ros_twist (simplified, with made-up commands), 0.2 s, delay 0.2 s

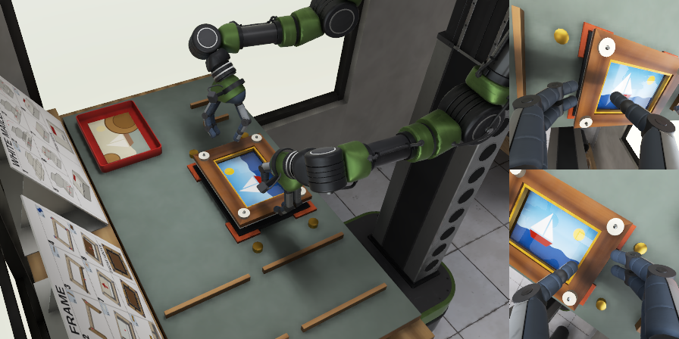R 550 -189 986, 20 29 -94, 60 -79 -12, 44, tips 0 -31 145, 12 30 146, -12 30 146. L 553 55 991, 4 -29 -96, 15 -95 29, 43, tips 0 31 145, 12 -30 146, -12 -30 146. Base. Camera 1028 716 1886, -38 -60 -71, -87 49 5

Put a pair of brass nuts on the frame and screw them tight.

right_twist: {linear: {x: 0.033, y: -0.030, z: 0.016}, angular: {x: -1.30, y: -0.38, z: 1.54}}
right_gripper: {position: 0.038}
right_thumb: {thumb_x: 0.000, thumb_y: -0.002, thumb_z: 0.004}
right_index: {index_x: 0.000, index_y: 0.003, index_z: 0.004}
right_middle: {middle_x: 0.000, middle_y: -0.002, middle_z: 0.004}
left_twist: {linear: {x: 0.032, y: 0.027, z: -0.006}, angular: {x: 0.14, y: 0.07, z: 0.45}}
left_gripper: {position: 0.036}
left_thumb: {thumb_x: 0.000, thumb_y: -0.003, thumb_z: 0.005}
left_index: {index_x: 0.000, index_y: 0.000, index_z: 0.005}
left_middle: {middle_x: 0.000, middle_y: -0.002, middle_z: 0.005}
cmd_vel: {linear: {x: 0.000, y: 0.000}, angular: {z: 0.00}}
